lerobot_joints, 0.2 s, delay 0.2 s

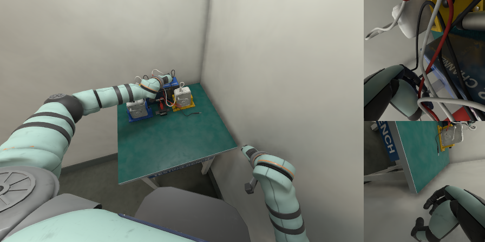R joints 2 15 -24 139 29 -117 20, 357 -196 869, 18 -49 -85, 83 54 -14, 12, tips 15 22 90, 15 57 92, 5 37 62. L joints 60 53 -67 82 -3 -37 26, 698 269 941, 81 49 -31, -51 86 1, 0, tips 13 -32 89, 16 -46 91, 5 -37 57. Torso joints 263. Base. Head 14 49. Camera 121 19 1380, 56 16 -81, 24 -97 -2
{"right_j1.pos": 2.2, "right_j2.pos": 15.0, "right_j3.pos": -23.8, "right_j4.pos": 139.2, "right_j5.pos": 29.5, "right_j6.pos": -117.5, "right_j7.pos": 20.0, "right_grip.pos": 15, "right_thumb_x.pos": 14.7, "right_thumb_y.pos": 22.2, "right_thumb_z.pos": 90.2, "right_index_x.pos": 14.7, "right_index_y.pos": 57.0, "right_index_z.pos": 91.8, "right_middle_x.pos": 5.2, "right_middle_y.pos": 36.9, "right_middle_z.pos": 62.5, "left_j1.pos": 59.6, "left_j2.pos": 53.4, "left_j3.pos": -67.0, "left_j4.pos": 81.7, "left_j5.pos": -2.9, "left_j6.pos": -36.7, "left_j7.pos": 26.2, "left_grip.pos": 0, "left_thumb_x.pos": 13.3, "left_thumb_y.pos": -31.6, "left_thumb_z.pos": 89.4, "left_index_x.pos": 15.7, "left_index_y.pos": -45.7, "left_index_z.pos": 91.2, "left_middle_x.pos": 5.4, "left_middle_y.pos": -36.6, "left_middle_z.pos": 56.6, "t1.pos": 263.5, "forward.pos": 0.0, "left.pos": 0.0, "turn_left.pos": 0.0, "pan.pos": 13.7, "tilt.pos": 48.7}

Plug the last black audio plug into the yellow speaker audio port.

{"right_j1.pos": 2.2, "right_j2.pos": 15.0, "right_j3.pos": -23.8, "right_j4.pos": 139.2, "right_j5.pos": 29.4, "right_j6.pos": -117.5, "right_j7.pos": 20.0, "right_grip.pos": 15, "right_thumb_x.pos": 14.7, "right_thumb_y.pos": 22.5, "right_thumb_z.pos": 90.3, "right_index_x.pos": 14.8, "right_index_y.pos": 56.2, "right_index_z.pos": 91.7, "right_middle_x.pos": 5.2, "right_middle_y.pos": 36.9, "right_middle_z.pos": 62.6, "left_j1.pos": 59.6, "left_j2.pos": 53.4, "left_j3.pos": -67.1, "left_j4.pos": 81.7, "left_j5.pos": -2.8, "left_j6.pos": -36.7, "left_j7.pos": 26.2, "left_grip.pos": 11, "left_thumb_x.pos": 14.7, "left_thumb_y.pos": -25.2, "left_thumb_z.pos": 90.5, "left_index_x.pos": 14.1, "left_index_y.pos": -54.0, "left_index_z.pos": 91.8, "left_middle_x.pos": 5.4, "left_middle_y.pos": -36.6, "left_middle_z.pos": 62.1, "t1.pos": 263.5, "forward.pos": 0.0, "left.pos": -0.1, "turn_left.pos": 0.0, "pan.pos": 13.6, "tilt.pos": 48.7}
